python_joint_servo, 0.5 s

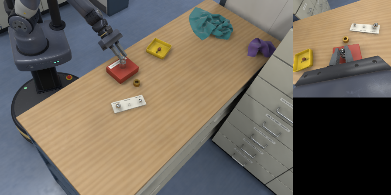R joints -64 27 113 -105 27 -50, 359 390 966, 68 40 -61, 50 -86 -1, 18. Torso joints 488. Camera 1183 64 1883, -50 30 -81, 39 92 10
arm.servo_j([-1.113, 0.479, 1.969, -1.841, 0.469, -0.879])
arm.gripper.move(0.018)
torso.move(0.488)

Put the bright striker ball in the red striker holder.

arm.servo_j([-1.112, 0.480, 1.966, -1.824, 0.467, -0.901])
arm.gripper.move(0.032)
